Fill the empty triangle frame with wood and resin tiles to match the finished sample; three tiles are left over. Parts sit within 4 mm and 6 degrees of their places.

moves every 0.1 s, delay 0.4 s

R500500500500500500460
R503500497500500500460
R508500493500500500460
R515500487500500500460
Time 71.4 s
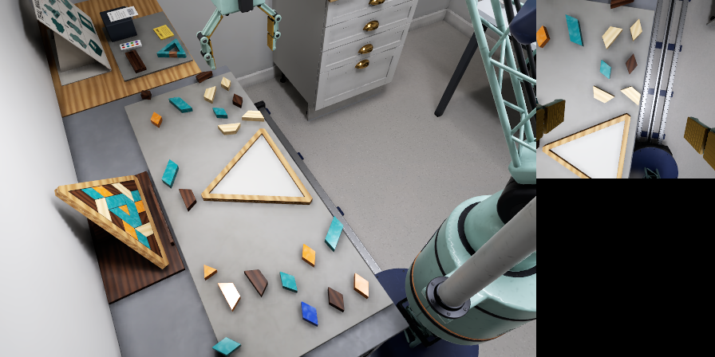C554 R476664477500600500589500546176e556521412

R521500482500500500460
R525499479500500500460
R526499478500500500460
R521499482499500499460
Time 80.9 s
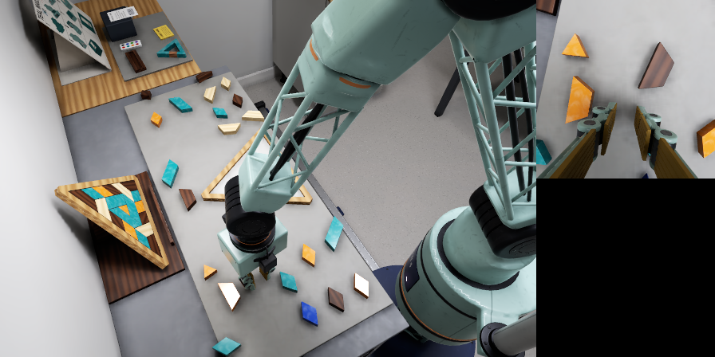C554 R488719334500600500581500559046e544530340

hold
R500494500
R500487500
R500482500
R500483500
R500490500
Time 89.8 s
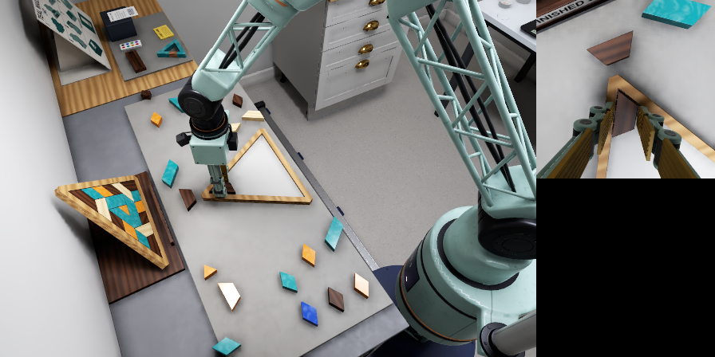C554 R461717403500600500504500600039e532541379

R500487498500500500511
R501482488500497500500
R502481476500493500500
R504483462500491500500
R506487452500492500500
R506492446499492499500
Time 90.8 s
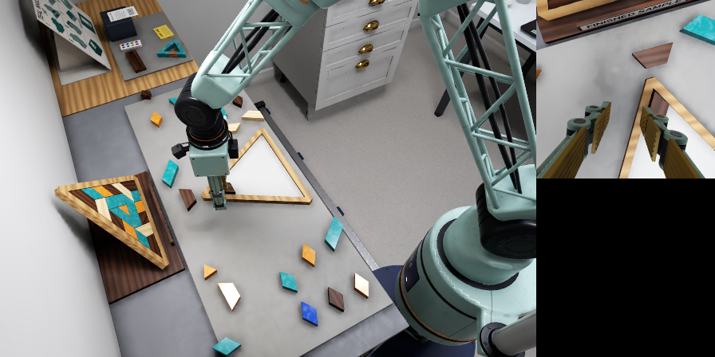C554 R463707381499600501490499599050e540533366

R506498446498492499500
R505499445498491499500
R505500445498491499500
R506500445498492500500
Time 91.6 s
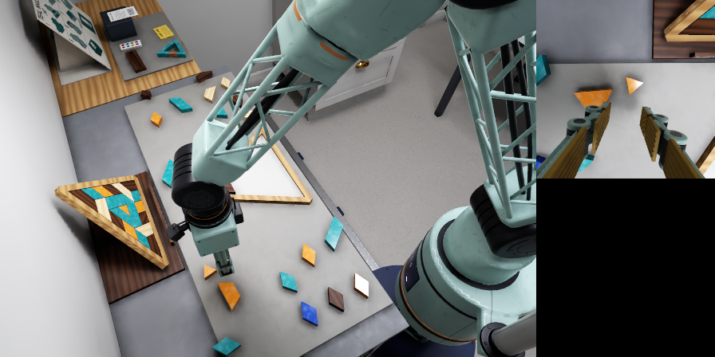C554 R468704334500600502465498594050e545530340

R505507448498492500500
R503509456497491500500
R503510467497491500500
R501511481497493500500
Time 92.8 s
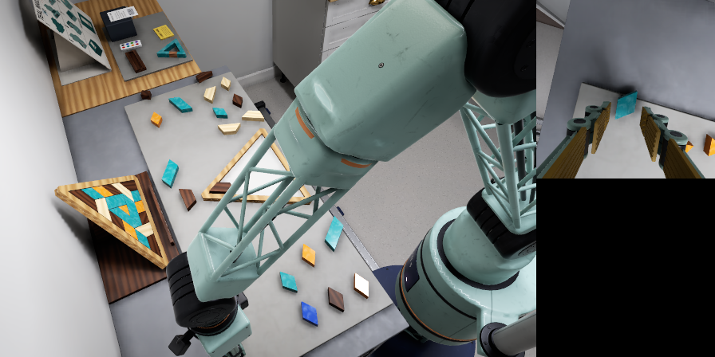C554 R473711296500600500441500581050e542534320

R500513499
R500508500500500501500
R500505500
hold
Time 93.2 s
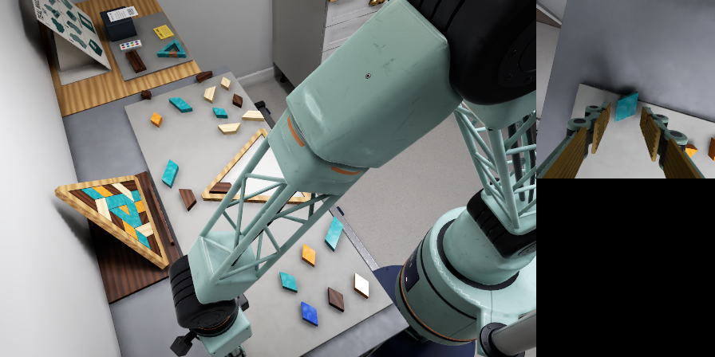C554 R473716296501600500441500581050e540536319

R500501500
hold
R500500500500500500472
hold
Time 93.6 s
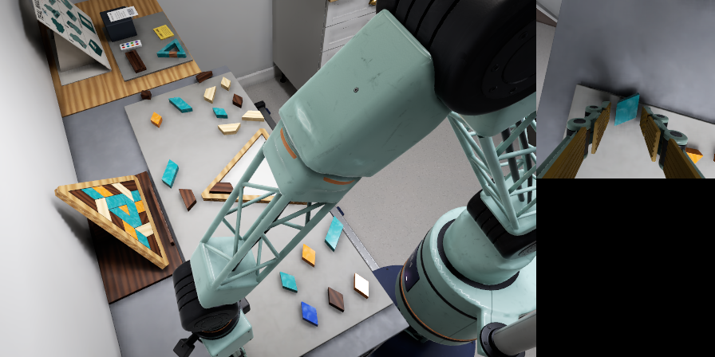C554 R473719295500600500441500581050e538538318

hold
hold
hold
hold
hold
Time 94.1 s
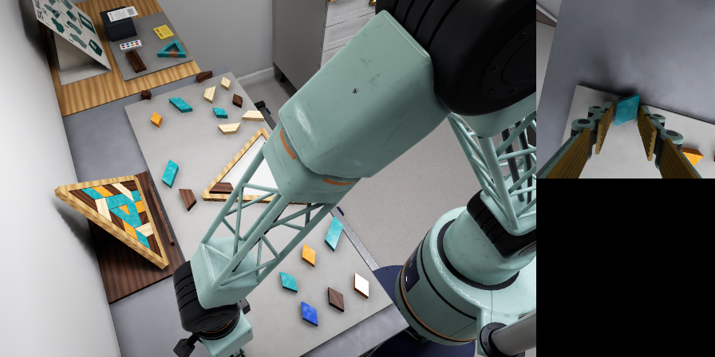C554 R473719296500600500441500581033e537538318

hold
R500494500
R500487502
R500481511500498500500
R498480523500496500500
R497483537500496499500
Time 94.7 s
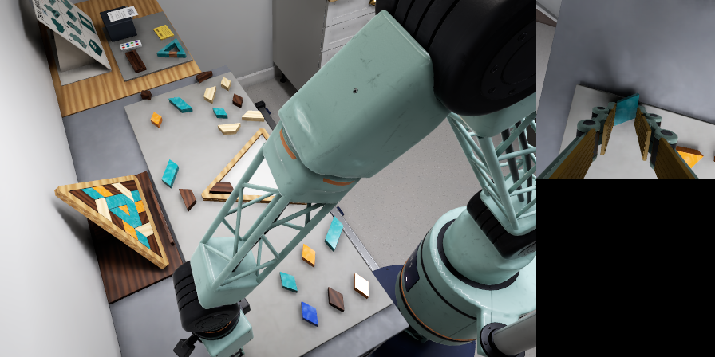C554 R473718295500600500441500581032e538537318

R497487548500496499500
R497491553501496500500
R497493554501496500500
R497495554502496500500
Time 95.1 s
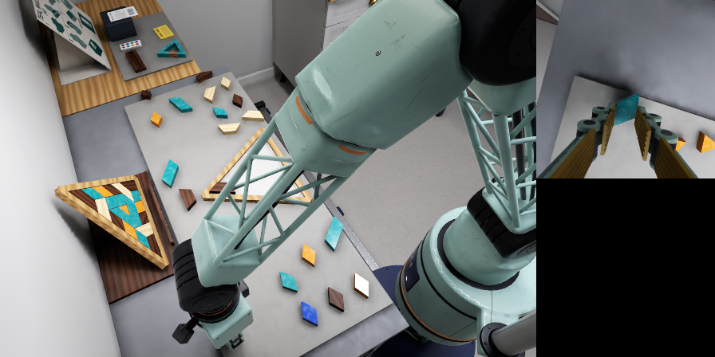C554 R472710305500600499438500578032e543533325

R497495554502496500500
R497496554503496500500
R496498554503496500500
R496499554503496500500
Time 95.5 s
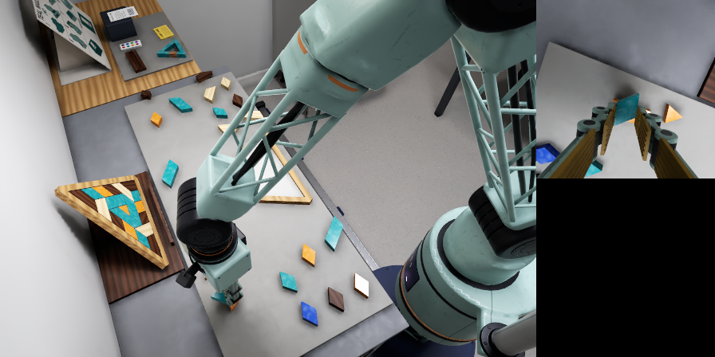C554 R471707325500600498433502574032e544531336

R497499555502496500500
R497499555502495500500
R497500554502495500500
R496501554503496500500
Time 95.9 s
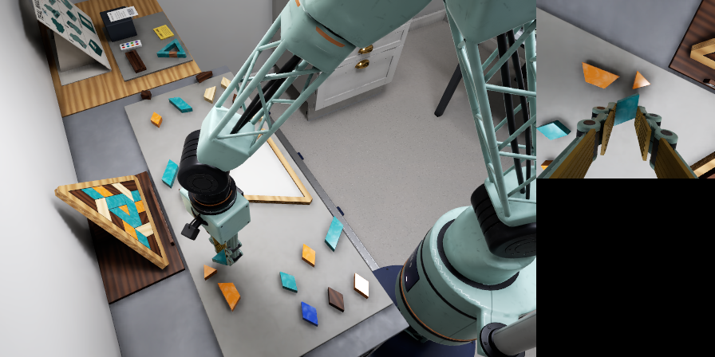C554 R469705348500600498429501570032e545530348

R496501555503496500500
R496502554503496500500
R497503554502496500500
R496504554502496500500
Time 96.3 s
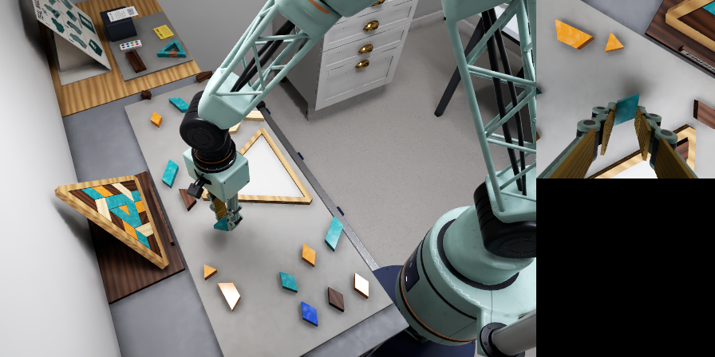C554 R468705371500600497424502565032e544531360

R497506553502496500500
R497508545503496501500
R498509535503496501500
R498509520503497500500
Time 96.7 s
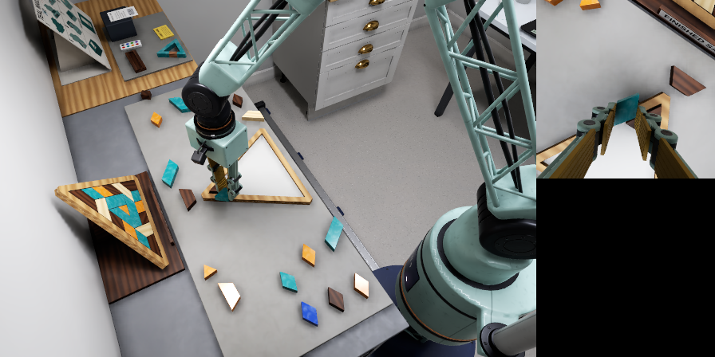C554 R467706394500600498420502560032e542533372

R499509508502498500500
R499506501
hold
hold
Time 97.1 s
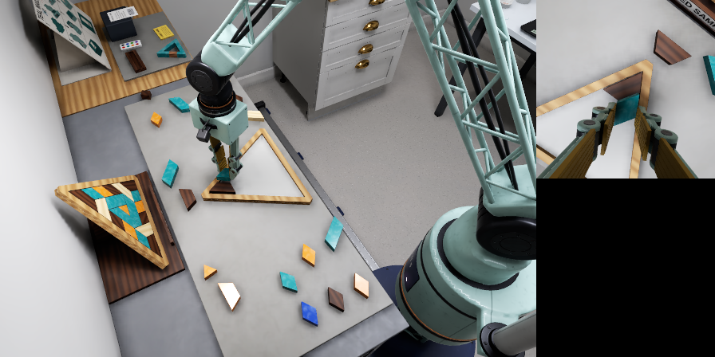C554 R465709413500600498417501555032e539538384

hold
R500501500500499500500
R500502500
R501504500
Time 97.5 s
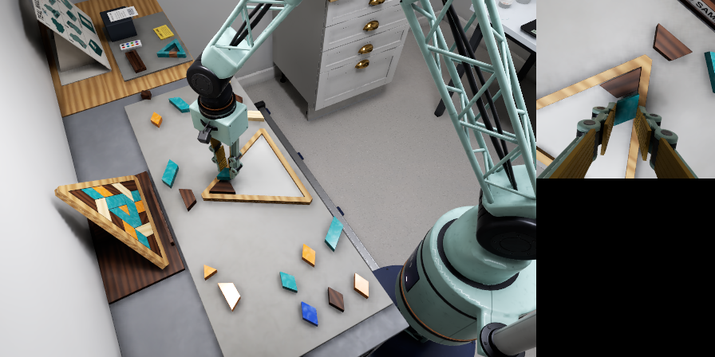C554 R465711413500600500416500554032e538538384

R501505500
R500505500
R500505500
R500505500
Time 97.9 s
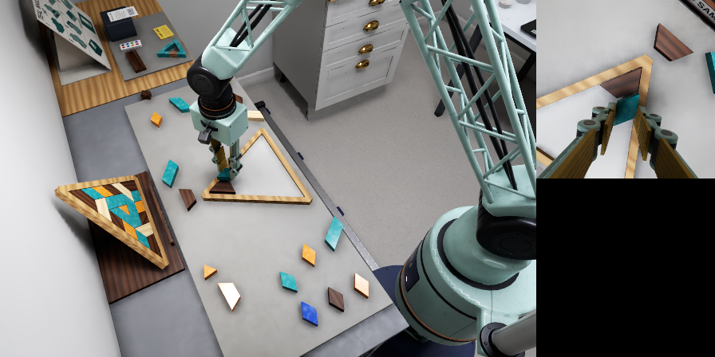C554 R465712413500600500416500554032e538539384

R500505500
R499505500
R499505500
R500505500
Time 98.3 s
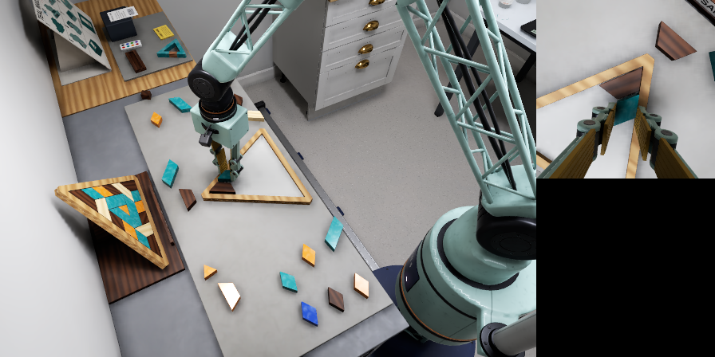C554 R465714413500600500416500554032e537540385

R500503499
R499502499
hold
R499500499500500500510
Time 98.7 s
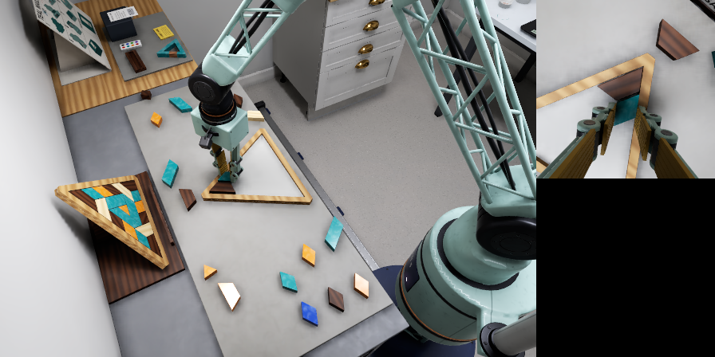C554 R465716413500600500416500554032e535541385

R500500499500500500507
R500500500
hold
hold
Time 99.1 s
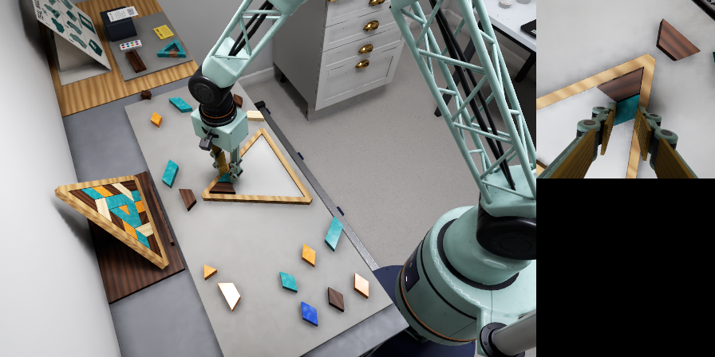C554 R465717413500600500416500554032e535541385

hold
R500494500
R499487499500498500500
R493478496500492500503
R484475493500485500503
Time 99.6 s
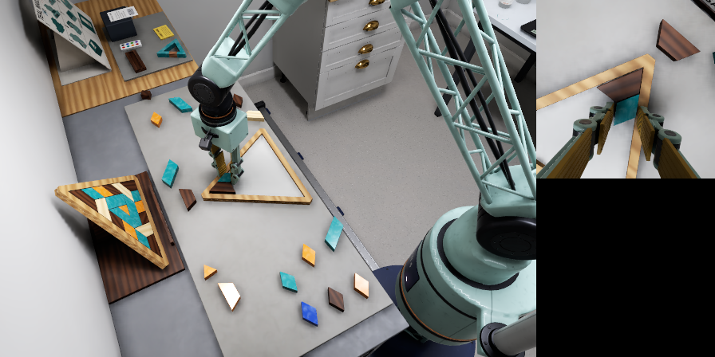C554 R465717413500600500416500554039e535541385

R476479488500478499500
R470486485500473499500
R467494484500470500500
R467497484499470501500
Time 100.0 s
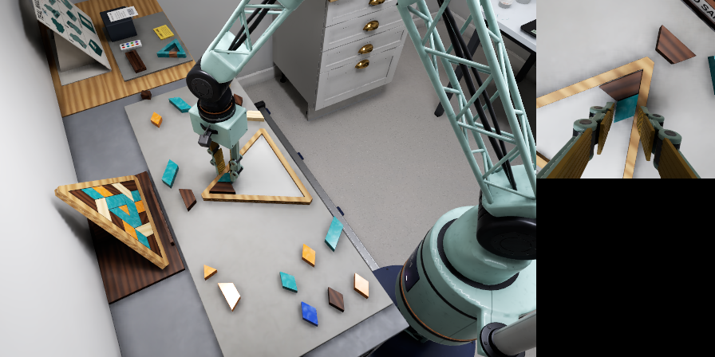C554 R463710412500600500412500547042e538538382

R466501484499470501500
R467505483500471500500
R471510485500474501500
R477515488499478501500
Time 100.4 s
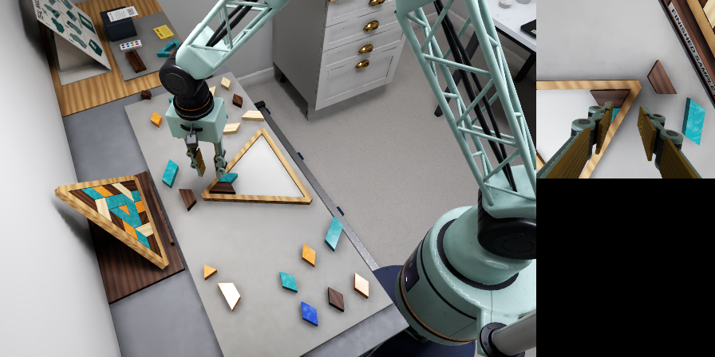C554 R450704405501600500400501508042e532541378

R486515494499483502500
R494512497500489502500
R500505500500495502500
hold
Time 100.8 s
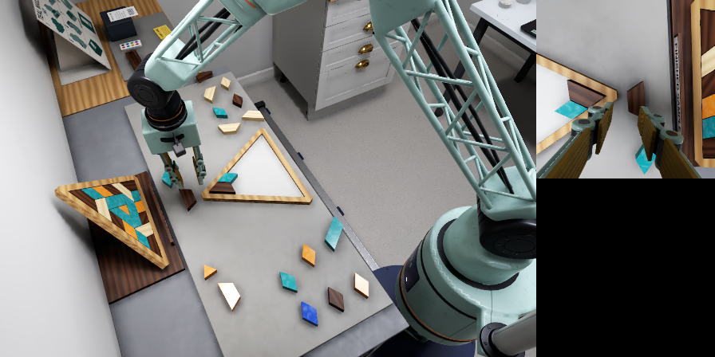C554 R437707398502600500406502467042e523548375

hold
hold
R499500498500508500540
R499499497500517500540
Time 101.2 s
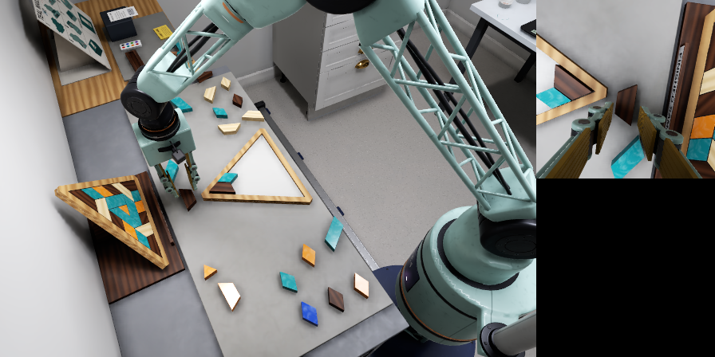C554 R435711397501600500411501454042e521550375

R498499497500524500540
R498499498500529500537
R498499497500531500500
R499499497500531500500
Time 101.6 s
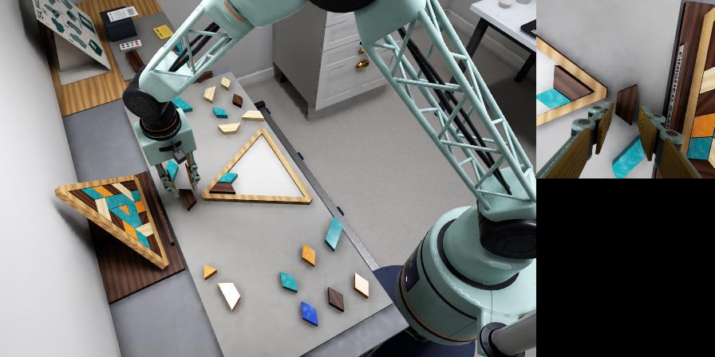C554 R435711397500600500408500461047e521549375

R499500497500531500500
R498500497500531500500
R498500497500531500500
R499500497500531500500
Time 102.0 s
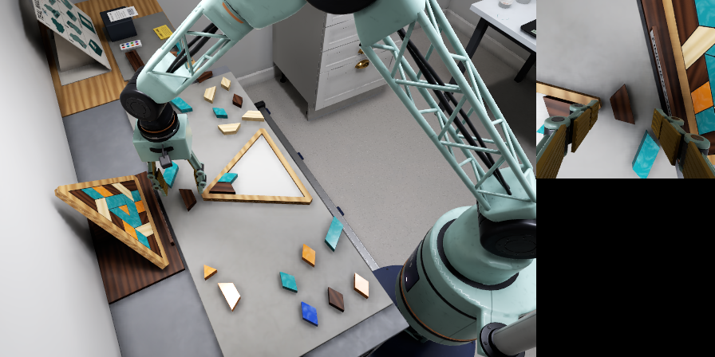C554 R434711396500600500400500498090e521549375

R499501498500530500500
R499502498500530500500
R499502498500528500500
R499503498500524500500
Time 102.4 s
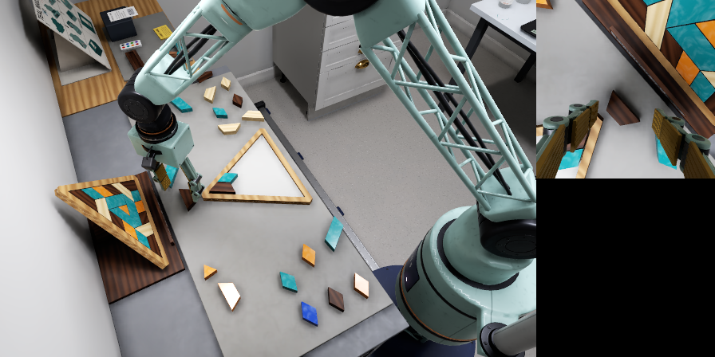C554 R433710394500600500413500549090e520549374

R500503499500517500500
R500504500500511500500
hold
hold
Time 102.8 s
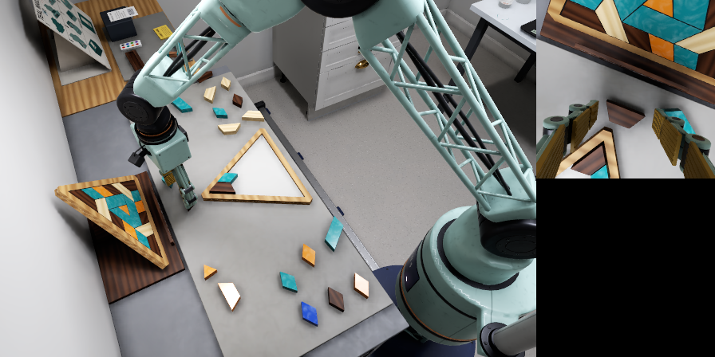C554 R433711393500600500442500581090e520550373

hold
R499508500
R499515500
R499517500
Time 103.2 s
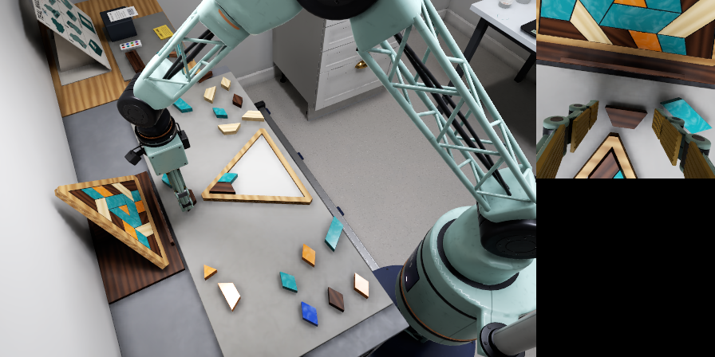C554 R433712393500600500454500589090e519550373

R500512500
R500508500
R500505500
R500502500
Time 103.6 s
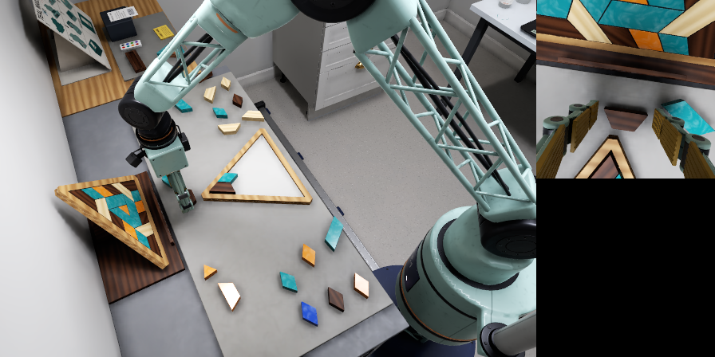C554 R432716393501600500453500589090e518552374

hold
R500500500500500500475
R500500500
hold
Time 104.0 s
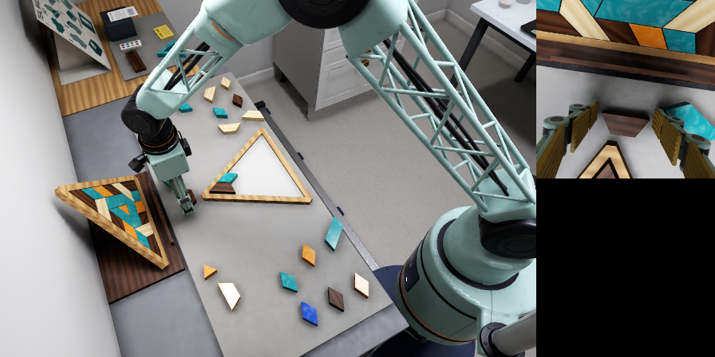C554 R432720393500600500453500588090e516554374

hold
hold
hold
hold
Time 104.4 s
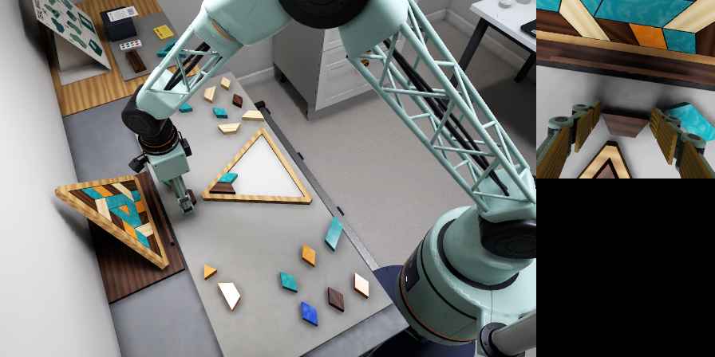C554 R432720393500600500453500588077e516554374

R499499499
R498498498
R495499495
R492500493
R491500492
R492500493
